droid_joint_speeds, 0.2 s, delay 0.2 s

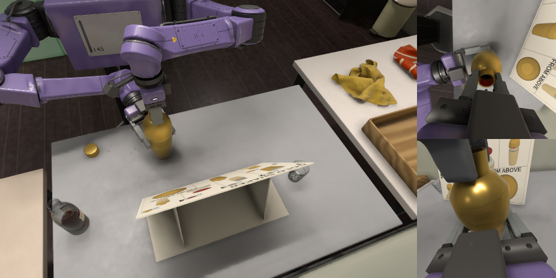R joints 93 17 71 122 -146 -89 129, 476 97 92, 85 42 -31, 44 -90 0, 76. L joints 107 34 94 97 -28 -127 -152, 473 97 197, 0 0 -100, 99 13 0, 35. Torso joints 654. Base. Camera 934 114 738, -54 16 -83, 22 97 4

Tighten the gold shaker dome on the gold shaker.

[0.01, 0.05, 0.01, 0.15, 0.05, -0.13, 0.04, 0.03, 0.08, -0.01, -0.01, -0.02, 0.08, -0.05, 0.03, 0.35, 0.000, 0.000, 0.000, 0.00]
